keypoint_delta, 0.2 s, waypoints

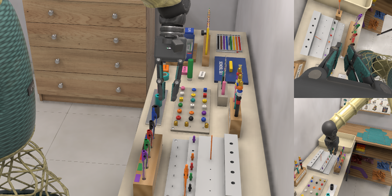R 54 543 914, -6 91 -41, -99 1 15, 19. Camera 744, 0 52 85, 100 0 0

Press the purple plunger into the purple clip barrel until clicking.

R546517509501501499501501499
